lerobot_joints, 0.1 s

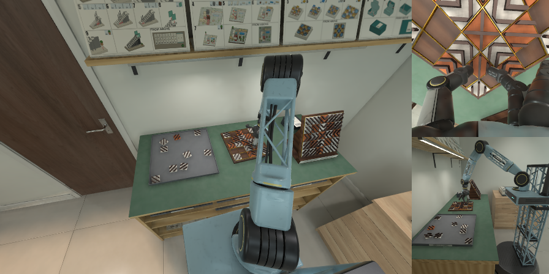R joints 24 50 -11 98 14 33 2, 645 -361 55, -1 0 -100, 71 -71 -1, 29, tips 0 -28 176, 30 123 158, 0 25 178, -30 122 160. Torso joints 649. Base. Head -14 47. Camera 18 184 920, 66 -17 -73, -24 -97 0
{"j1.pos": 23.5, "j2.pos": 50.2, "j3.pos": -10.9, "j4.pos": 98.4, "j5.pos": 14.3, "j6.pos": 33.3, "j7.pos": 2.2, "grip.pos": 19, "thumb_x.pos": 0.0, "thumb_y.pos": -27.5, "thumb_z.pos": 175.8, "index_x.pos": 30.3, "index_y.pos": 123.5, "index_z.pos": 158.1, "middle_x.pos": 0.0, "middle_y.pos": 24.9, "middle_z.pos": 177.6, "ring_x.pos": -30.3, "ring_y.pos": 121.7, "ring_z.pos": 159.8, "t1.pos": 649.0, "forward.pos": 0.0, "left.pos": 0.0, "turn_left.pos": 0.0, "pan.pos": -14.2, "tilt.pos": 47.0}

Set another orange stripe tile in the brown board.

{"j1.pos": 23.2, "j2.pos": 48.9, "j3.pos": -11.2, "j4.pos": 98.7, "j5.pos": 14.1, "j6.pos": 34.2, "j7.pos": 2.5, "grip.pos": 21, "thumb_x.pos": 0.0, "thumb_y.pos": -28.5, "thumb_z.pos": 175.8, "index_x.pos": 30.3, "index_y.pos": 124.8, "index_z.pos": 157.1, "middle_x.pos": 0.0, "middle_y.pos": 25.5, "middle_z.pos": 177.8, "ring_x.pos": -30.3, "ring_y.pos": 125.7, "ring_z.pos": 155.8, "t1.pos": 649.1, "forward.pos": 0.0, "left.pos": 0.0, "turn_left.pos": 0.0, "pan.pos": -14.1, "tilt.pos": 47.0}
